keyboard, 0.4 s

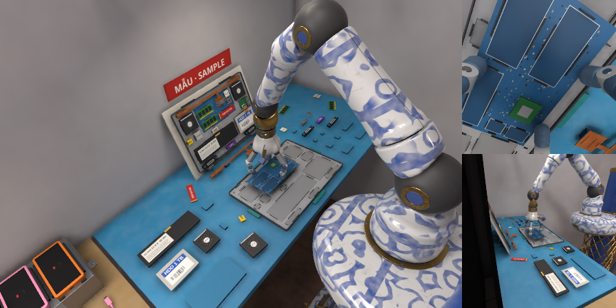R 40 732 725, -1 100 -1, -73 0 69, 91, tips 0 -62 146, 40 28 146, -41 28 146. Base. Camera 775, -8 67 74, 99 12 0

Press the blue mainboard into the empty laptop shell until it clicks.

> d10 f6 w18 x15
